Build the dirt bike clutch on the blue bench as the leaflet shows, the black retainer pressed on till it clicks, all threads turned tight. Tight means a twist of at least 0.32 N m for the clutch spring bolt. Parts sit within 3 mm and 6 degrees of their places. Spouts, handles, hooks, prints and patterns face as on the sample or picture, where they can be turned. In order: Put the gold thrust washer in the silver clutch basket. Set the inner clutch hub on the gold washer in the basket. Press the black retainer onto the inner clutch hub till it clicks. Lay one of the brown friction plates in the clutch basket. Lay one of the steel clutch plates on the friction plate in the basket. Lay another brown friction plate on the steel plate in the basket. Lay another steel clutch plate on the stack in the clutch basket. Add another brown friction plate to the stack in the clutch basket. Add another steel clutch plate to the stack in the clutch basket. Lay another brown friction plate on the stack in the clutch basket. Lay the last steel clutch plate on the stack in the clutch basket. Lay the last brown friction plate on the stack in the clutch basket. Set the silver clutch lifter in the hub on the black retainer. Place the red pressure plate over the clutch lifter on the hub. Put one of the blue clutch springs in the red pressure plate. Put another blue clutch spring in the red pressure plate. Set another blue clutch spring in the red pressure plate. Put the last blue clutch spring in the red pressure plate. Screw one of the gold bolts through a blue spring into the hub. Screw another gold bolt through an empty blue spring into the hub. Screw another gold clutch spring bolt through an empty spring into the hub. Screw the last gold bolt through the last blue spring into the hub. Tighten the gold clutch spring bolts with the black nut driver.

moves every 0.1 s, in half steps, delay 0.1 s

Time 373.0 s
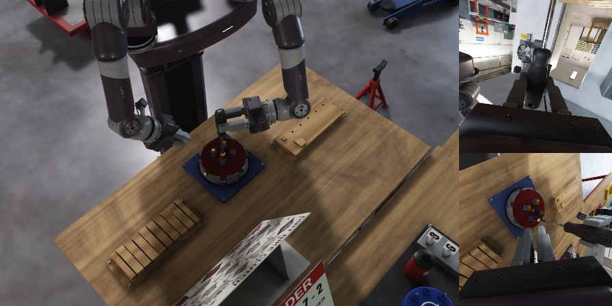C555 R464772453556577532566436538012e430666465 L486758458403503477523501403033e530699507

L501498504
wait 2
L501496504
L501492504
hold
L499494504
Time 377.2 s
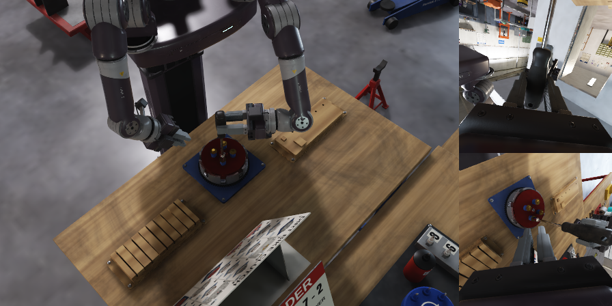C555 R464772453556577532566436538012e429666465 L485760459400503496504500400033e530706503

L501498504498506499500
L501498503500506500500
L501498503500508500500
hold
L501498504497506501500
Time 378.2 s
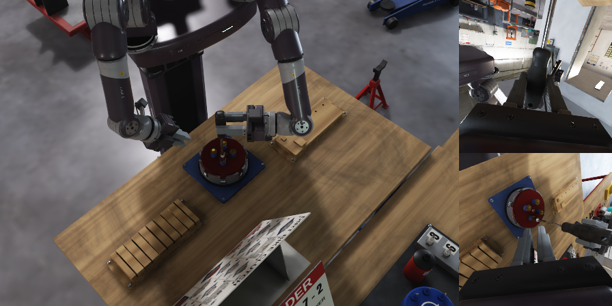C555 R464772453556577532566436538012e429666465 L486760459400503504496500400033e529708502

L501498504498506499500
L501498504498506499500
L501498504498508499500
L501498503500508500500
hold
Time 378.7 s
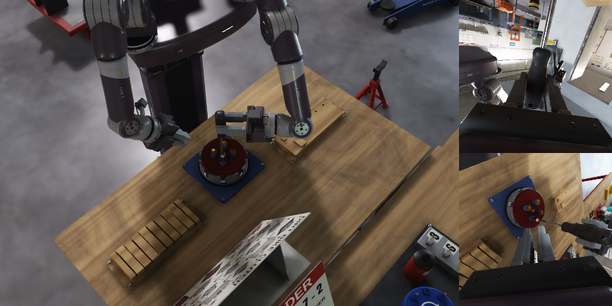C555 R464772453556577532566436538012e429666465 L485760459400503507493500400033e529710501

hold
hold
L501498504498500499500
L501498504498496499500
L501498503498494499500
L501496503
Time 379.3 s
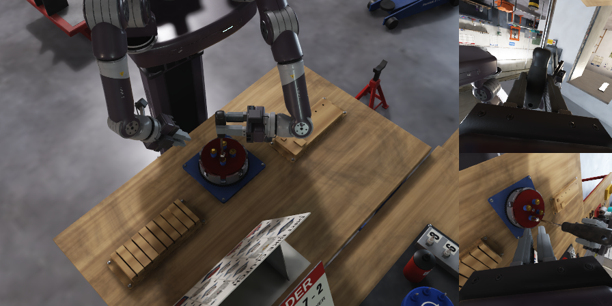C555 R464772453556577532566436538012e429666465 L485760459400503505495500400033e529709502

L501492503498498499500
L502488501
L501490503
L501494503
hold
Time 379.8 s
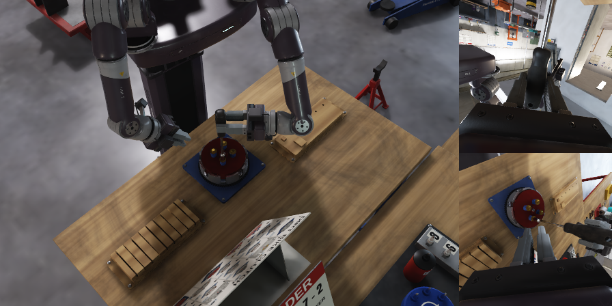C555 R464772453556577532566436538012e429666465 L486758459400503504496499400033e529707502

hold
hold
L492490510501490503500
L486482516501478503500
L478486526500472500500
L474494533500470500500
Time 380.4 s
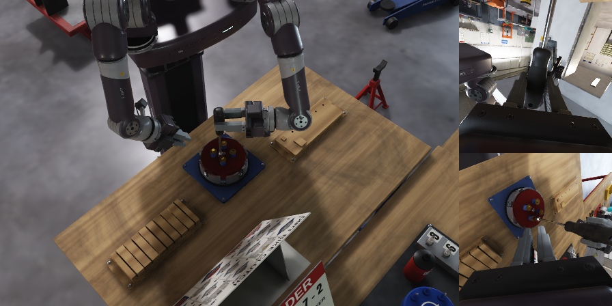C555 R464772453556577532566436538012e429666465 L483756460400502493507500400033e528699505

L474502533500474500500
L480506527502480501500
L490504518502488501500
hold
hold
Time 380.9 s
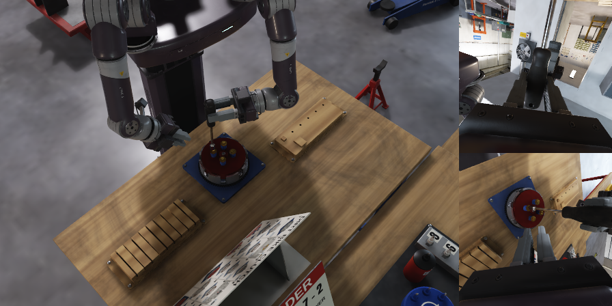C555 R464772453556577532566436538012e430666465 L478757467404502474526501404032e526693509

hold
hold
L499500502
L499502502498502499500
L501502503
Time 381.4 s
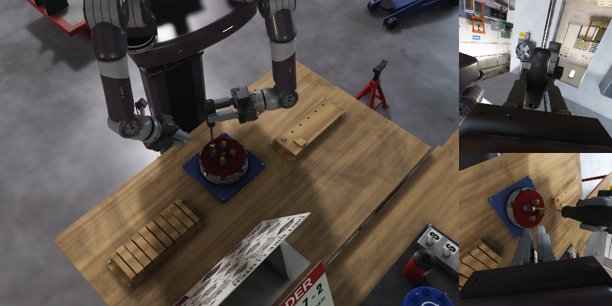C555 R464772453556577532566436538012e429666465 L478758466403503474526500403032e526694509

L501502503
L501502503
hold
L501500503
L499500502
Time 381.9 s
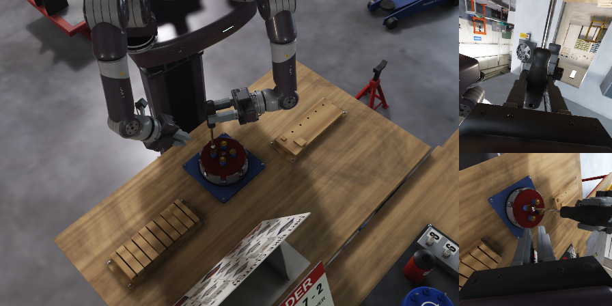C555 R464772453556577532566436538012e429666465 L478759466403503475525500403032e526695509

L499502502
L499502502
L501504503
L501506504
L499504504
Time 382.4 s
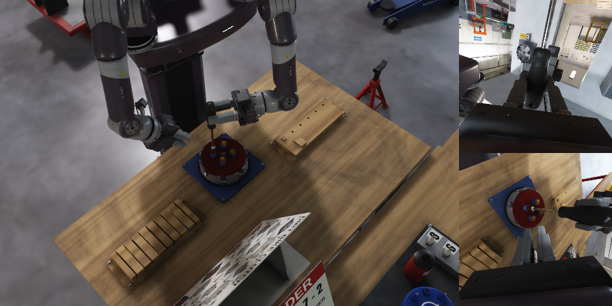C555 R464772453556577532566436538012e430666465 L478760466403503475525500403032e527696508

hold
L499504502
hold
L499498502
hold
hold
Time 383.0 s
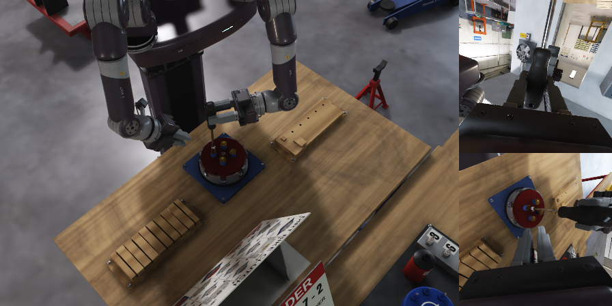C555 R464772453556577532566436538012e430666465 L478760466403503475525500403032e526696508

hold
hold
hold
L499498504499504502500
L501498504500510500500
L501498504500512500500
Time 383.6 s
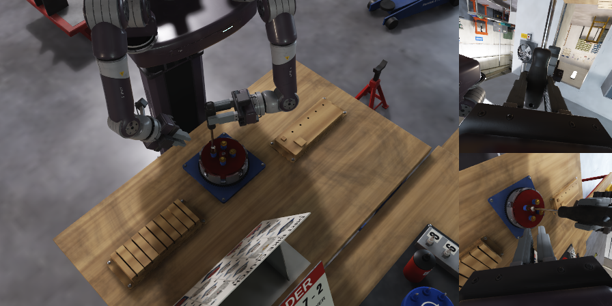C555 R464772453556577532566436538012e430666465 L478760466402503479521500402032e527696508

L499500504500512500500
L501498504498512499500
L501498504497514501500
L501498504499514502500
L501500504500512500500
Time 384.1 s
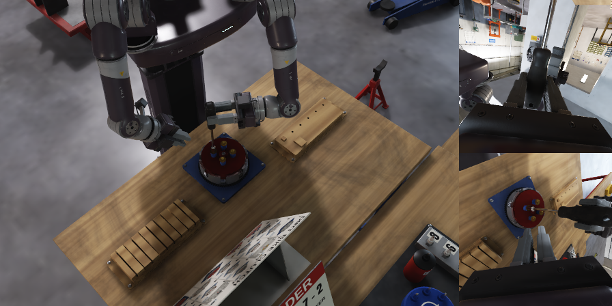C555 R464772453556577532566436538012e429666465 L478760467401503489511500401032e526699506

L501500504500510500500
L501500504500508500500
L501500504500508500500
L501500503500508500500
hold
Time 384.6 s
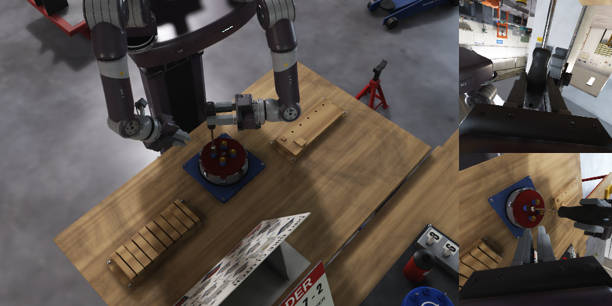C555 R464772453556577532566436538012e430666465 L478760467400503494506500400032e526700505

L501500504500506500500
L501500504500508500500
L501500503500508500500
hold
L501500504498506499500
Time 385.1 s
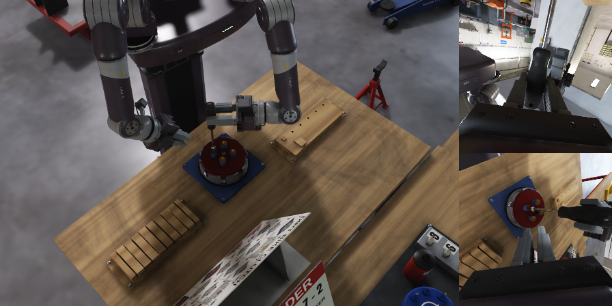C555 R464772453556577532566436538012e430666465 L478760467400503498502500400032e526701504

L501498503500500500500
hold
hold
hold
hold
L501498503498498499500
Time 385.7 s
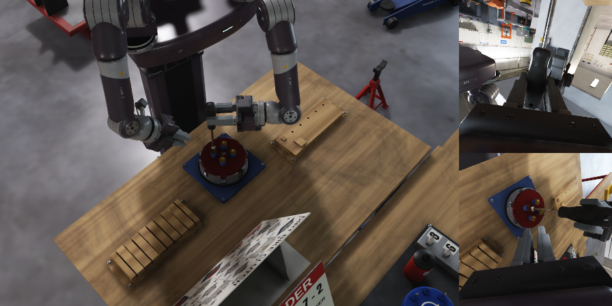C555 R464772453556577532566436538012e429666465 L478760467400503497503501400032e526701504

L501498503500492500500
L501498503500490500500
L501496503
L501492503
L499488502
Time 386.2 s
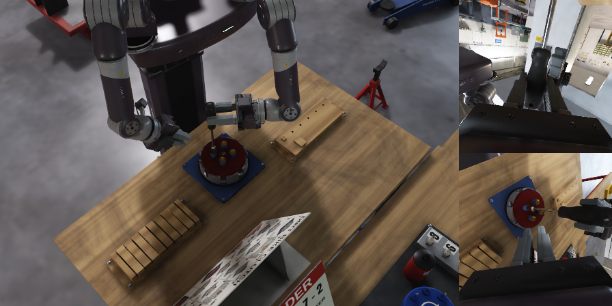C555 R464772453556577532566436538012e429666465 L478760467400503492508501400032e526699505

L499488504
hold
L501498504
hold
hold
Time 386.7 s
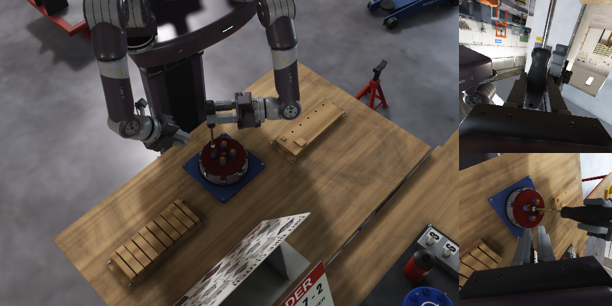C555 R464772453556577532566436538012e429666465 L478758467400503492508501400032e526698505

L512490502500496500500
L527484501498490499500
L551488500498486499500
L568496500499482502500
L561502500499484502500
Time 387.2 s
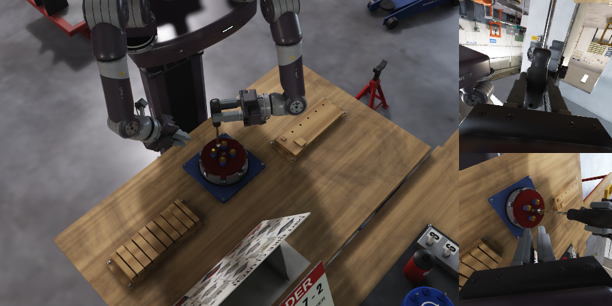C555 R464772453556577532566436538012e429666465 L486756466401503484516500401032e533696509

L544506500500490500500
L521504501
L504500501500498500500
hold
hold
